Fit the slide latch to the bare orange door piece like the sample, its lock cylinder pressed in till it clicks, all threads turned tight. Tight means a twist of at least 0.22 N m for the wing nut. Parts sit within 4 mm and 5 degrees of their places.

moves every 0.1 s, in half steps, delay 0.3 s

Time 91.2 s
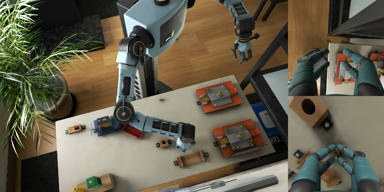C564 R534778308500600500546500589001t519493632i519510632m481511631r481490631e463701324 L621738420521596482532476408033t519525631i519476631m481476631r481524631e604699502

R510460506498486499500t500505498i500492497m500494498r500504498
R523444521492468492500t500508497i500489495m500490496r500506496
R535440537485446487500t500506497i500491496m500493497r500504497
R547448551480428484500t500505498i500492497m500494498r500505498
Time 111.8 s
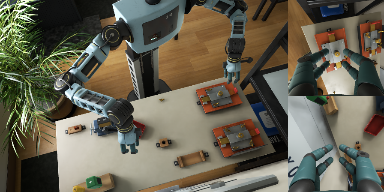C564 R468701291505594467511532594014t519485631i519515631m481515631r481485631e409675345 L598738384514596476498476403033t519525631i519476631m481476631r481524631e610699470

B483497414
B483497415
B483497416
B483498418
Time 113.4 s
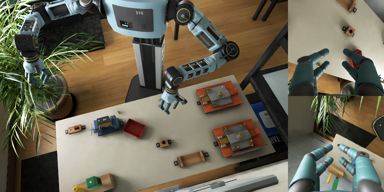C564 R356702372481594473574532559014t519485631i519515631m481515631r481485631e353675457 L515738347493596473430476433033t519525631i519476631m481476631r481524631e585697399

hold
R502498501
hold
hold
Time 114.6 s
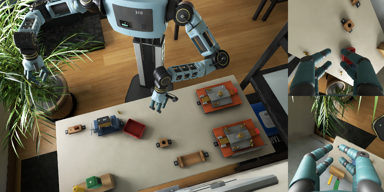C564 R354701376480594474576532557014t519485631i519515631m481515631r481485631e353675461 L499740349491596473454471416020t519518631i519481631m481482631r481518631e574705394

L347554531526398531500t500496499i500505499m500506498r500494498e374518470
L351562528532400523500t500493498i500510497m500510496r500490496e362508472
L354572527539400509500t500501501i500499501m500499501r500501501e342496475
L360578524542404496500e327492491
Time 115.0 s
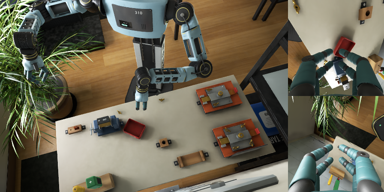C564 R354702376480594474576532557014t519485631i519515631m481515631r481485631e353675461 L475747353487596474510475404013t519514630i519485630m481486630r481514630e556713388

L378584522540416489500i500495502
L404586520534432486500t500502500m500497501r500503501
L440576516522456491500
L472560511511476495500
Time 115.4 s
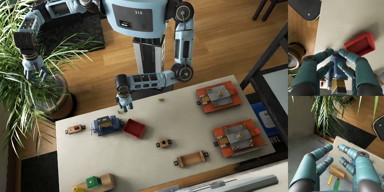C564 R354702376480594474576532557014t519485631i519515631m481515631r481485631e353675461 L452758357493599488559495420011t519514631i519487631m481487631r481513631e533713384

L493538506
hold
hold
hold
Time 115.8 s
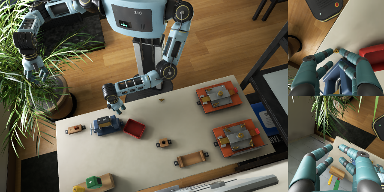C564 R354702376480594474576532557014t519485631i519515631m481515631r481485631e353675461 L442769359500600500577500436013t519515631i519486631m481485631r481515631e514712387

hold
L502500501
L502502501t500496500i500504500m500505500r500495500
L504508501
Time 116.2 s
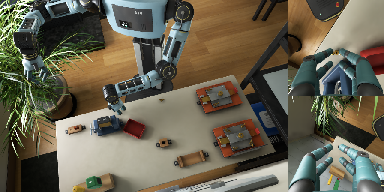C564 R354702376480594474576532557014t519485631i519515631m481515631r481485631e353675461 L442771359500600500577500436013t519515631i519486631m481485631r481515631e513713388

L504516499t500496500i500505500m500505500r500495500
L504526499t500496500i500505500m500505500r500495500
L502532500t500496500i500505500m500505500r500495500
L502532501t500496500i500505500m500505500r500495500
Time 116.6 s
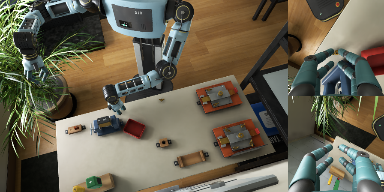C564 R354702376480594474576532557014t519485631i519515631m481515631r481485631e353675461 L442772359500600500577500436009t519512631i519488631m481488631r481512631e513713388

L502530501t500495500i500504500m500504500r500496500
L502526501t500498499i500503499m500504498r500496498
L504520501t500495497i500509496m500510495r500490495
L505512503t500496498i500507497m500507497r500493497
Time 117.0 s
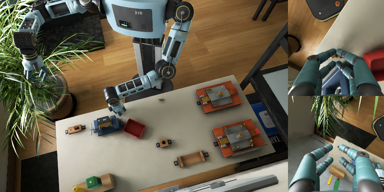C564 R354702376480594474576532557014t519485631i519515631m481515631r481485631e353675461 L442777359500600500577500436000t519508631i519493631m481493632r481507632e512713389

L508506508i500506498
L514502515t500497499
L521500522i500505498
L527498529
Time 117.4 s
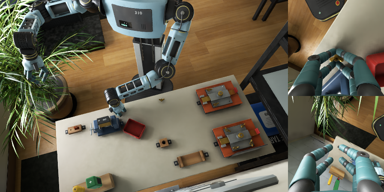C564 R354702376480594474576532557014t519485631i519515631m481515631r481485631e353675461 L442780359500600500577500436000t519507630i519494631m481494631r481506631e512714390

L530498534
L528498533m500506498
L523498528r500494498
L515500519t500498499
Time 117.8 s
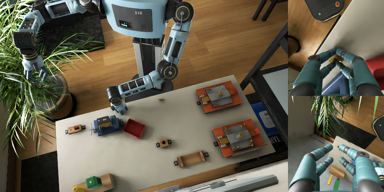C564 R354702376480594474576532557014t519485631i519515631m481515631r481485631e353675461 L445780362500600500577500436000t519507631i519494631m481494631r481506631e515716390

L509500510i500504498m500505497r500495497
hold
hold
Li500504498
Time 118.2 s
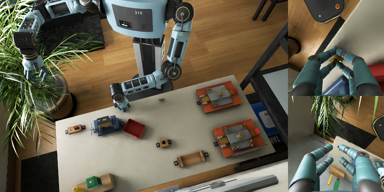C564 R354702376480594474576532557014t519485631i519515631m481515631r481485631e353675461 L448780366500600500577500436000t519507631i519494631m481494632r481506632e520718391

Lr500495498
hold
hold
L504498501m500504498
L505496503t500498499
L507494504r500496498
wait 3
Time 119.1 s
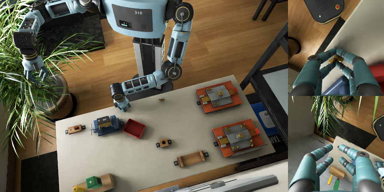C564 R354702376480594474576532557014t519485631i519515631m481515631r481485631e353675461 L448780366500600500577500436000t519507631i519494631m481494631r481506631e521718391

hold
Li500503498
L502500500t500499499m500503498r500497498
L499500496t500505500i500496500m500496500r500504500
L497492495t500514501i500485501m500485501r500515501
L497468495t500518501i500480501m500480501r500520501
L497440497500506500500
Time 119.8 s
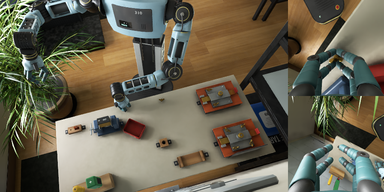C564 R354702376480594474576532557014t519485631i519515631m481515631r481485631e353675461 L448779367500600500577500436000t519507630i519494630m481493631r481507631e521718391

L500406500500524500500i500491500m500491500r500509500e508466463
L502392501500548500500e510456453
L505406503500576500500t500500499
L505436503500600500500t500499500
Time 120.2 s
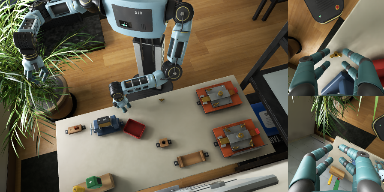C564 R354702376480594474576532557014t519485631i519515631m481515631r481485631e353675461 L448774366500600500576500435033t519525631i519476632m481476632r481524632e521717390

L505466503500614498500t500499500m500501500r500499500
L503486503500620498500
L503498503500622500500i500501500
L503508503502620500500
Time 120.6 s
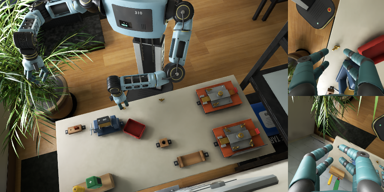C564 R354702376480594474576532557014t519485631i519515631m481515631r481485631e353675461 L448761366500600500545500411035t519525631i519474632m481474632r481526632e523711383

L505524503502610500500
L505540503500592500500
L504548501500560500500
L505546503
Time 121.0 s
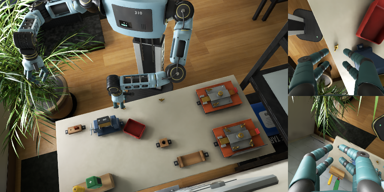C564 R354702376480594474576532557014t519485631i519515631m481515631r481485631e353675461 L448761366500600500482500402034t519525631i519475632m481475632r481525632e524706380

L503530503
L502516501
hold
hold
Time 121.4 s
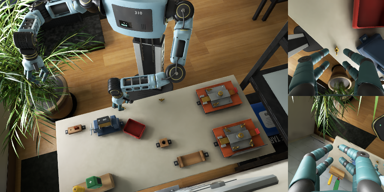C564 R354702376480594474576532557014t519485631i519515631m481515631r481485631e353675461 L448767366501600500452500412034t519525631i519475632m481475632r481525632e523706379

hold
L502508501t500497500i500503500m500503500r500496500
L502516500t500495500i500506500m500506500r500494500
L500528500t500495500r500494500
L500534498t500495500i500506500m500506500r500494500
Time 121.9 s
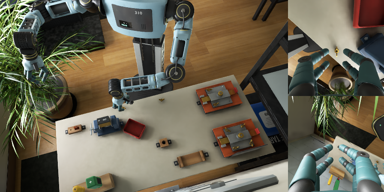C564 R354702376480594474576532557014t519485631i519515631m481515631r481485631e353675461 L448769366500600500451500413034t519525631i519475632m481475632r481525632e523706380

L500536500t500495500i500506500m500506500r500494500
L502534500t500495500i500506500m500506500r500494500
L502528501t500495500i500506500m500506500r500494500
L504520501t500495500i500506500m500506500r500494500
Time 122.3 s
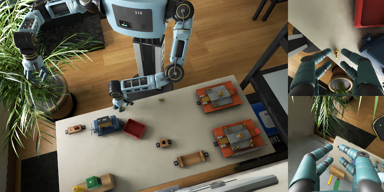C564 R354702376480594474576532557014t519485631i519515631m481515631r481485631e353675461 L448773366501600500451500413023t519520631i519481631m481480632r481519632e522707380

L502512501t500495500i500506500m500506500r500494500
Lt500495500i500506500m500506500r500494500
Lt500495500i500506500m500506500r500494500
Lt500495500m500505500
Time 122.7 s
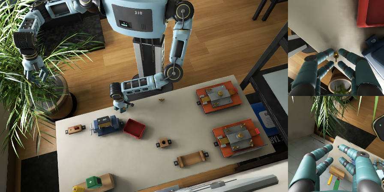C564 R354702376480594474576532557014t519485631i519515631m481515631r481485631e353675461 L448778366501600500451500413008t519513631i519489632m481488632r481512632e521708382

Lt500498499i500504498m500504498r500496498
Lt500495497i500510495m500510495r500490495
Lt500491495i500516491m500516491r500484491
L502498501t500489495i500517491m500518491r500482491
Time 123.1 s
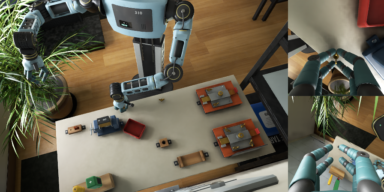C564 R354702376480594474576532557014t519485631i519515631m481515631r481485631e353675461 L448778366500600500451500413000t519508632i519492632m481492632r481508632e521709382

L502492501t500490495i500516492m500517491
L502486501i500515492r500483491
L502474501
L502464501t500494497i500511495m500512494r500488494
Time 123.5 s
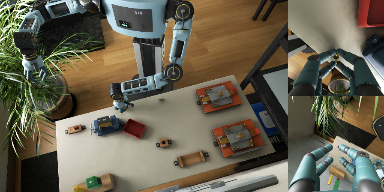C564 R354702376480594474576532557014t519485631i519515631m481515631r481485631e353675461 L448778366500600500451500413000t519508631i519494631m481493631r481507631e521709382

L502456501
L502456501
L504466501
hold
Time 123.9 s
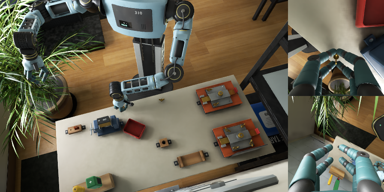C564 R354702376480594474576532557014t519485631i519515631m481515631r481485631e353675461 L448775366500600500451500413000t519508630i519494631m481493631r481507631e522708381

hold
hold
hold
L521486495495496503500
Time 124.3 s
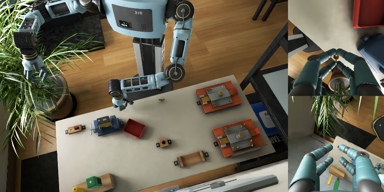C564 R354702376480594474576532557014t519485631i519515631m481515631r481485631e353675461 L448770366500600500451500413000t519508630i519494631m481493631r481507631e523706380

L542474488489492505500
L575456479481488508500e590498491
L600446473478486511500
L619438466474482512500t500492497i500513494m500515493r500485493
L627434464474480512500t500491497i500514493m500516492r500484492
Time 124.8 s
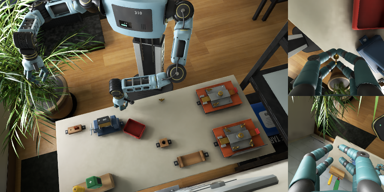C564 R354702376480594474576532557014t519485631i519515631m481515631r481485631e353675461 L450768365499600498452498412000t519508630i519494631m481493631r481507631e526706379

L631436464476480510500t500490496i500515492m500517491r500483491
L633438461479480509500
L635444461484480504500
L636448458488478501500
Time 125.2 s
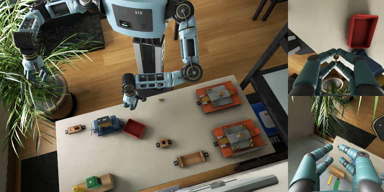C564 R354701376480594474576532557014t519485631i519515631m481515631r481485631e353675461 L466759360494599485461483409000t519508631i519494631m481493631r481507631e545704378

L638452458491478498500
L638456458495478495500
L638458458497478495500
L638462456497476495500
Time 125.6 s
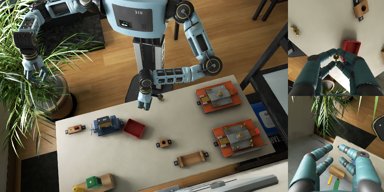C564 R354702376480594474576532557014t519485631i519515631m481515631r481485631e353675462 L486750353492596474472473408000t519508631i519494631m481493631r481507631e566698382

L640466456497476495500
L640470456497476497500
L642476457498478499500t499494497i500510495m500512494r500488494
L642480457498478500500
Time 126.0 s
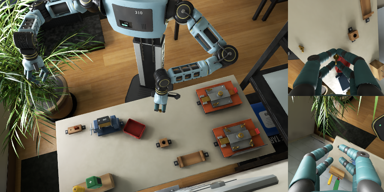C564 R354701376480594474576532557014t519485631i519515631m481515631r481485631e353675461 L507744347497596471482471406000t519508631i519494631m481493631r481507631e581689389

L636486458500478500500
L624488461500480500500
L598492469500484500500
L571494478498488500500
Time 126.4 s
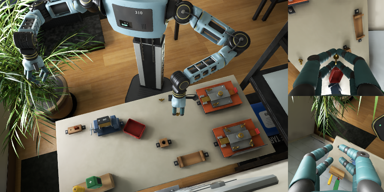C564 R354701376480594474576532557014t519485631i519515631m481515631r481485631e353675461 L529740340502595470493470405000t518508631i519494631m481492631r481507631e591679398

L542496488
hold
hold
hold
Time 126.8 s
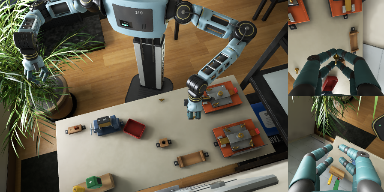C564 R354701376480594474576532557014t519485631i519515631m481515631r481485631e353675461 L546739334504595470503470405000t518508630i519494631m481492631r481507631e596673405

hold
hold
hold
hold
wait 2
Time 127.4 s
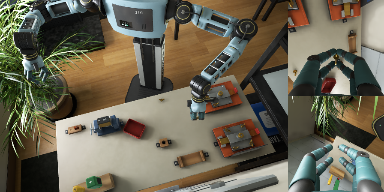C564 R354701376480594474576532557014t519485631i519515631m481515631r481485631e353675461 L548738333504595470504470405000t518508630i519494631m481492631r481507631e596672406

B499500504
B496501516
B492503533
B488505549
L505500505 B485505561
L505500505 B483506568
B482506570
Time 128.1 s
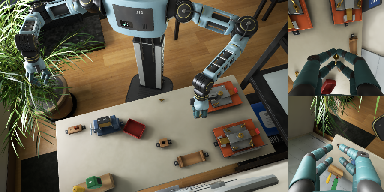C564 R358702371481594473573532560014t519485631i519515631m481515631r481485631e354675457 L554738337506595470508470405000t518508630i519494631m481492631r481507631e600672412

B483506567
B486504559
B489503547
B493502531
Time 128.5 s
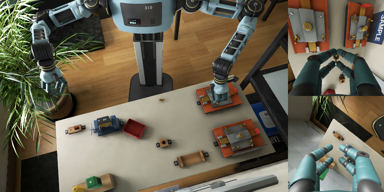C564 R380701358486594470563532571014t519485631i519515631m481515631r481485631e362675439 L579738356510595471524470408000t518508630i519494631m481492631r481507631e612672441

hold
hold
hold
L506516490507500504500 B500500501
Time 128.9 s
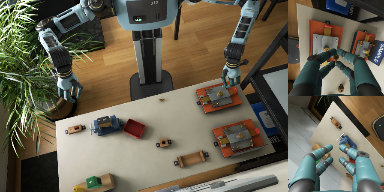C564 R403701348491594468550532581014t519485631i519515631m481515631r481485631e370675427 L599738379515595473539470413000t518508630i519494631m481492631r481507631e617672464

L518538481516500509500
L533568466526500515500
L541592454535500519500t500493497i500511495m500514493r500487493
L539608448536500521500t500492497i500512494m500515492r500485492
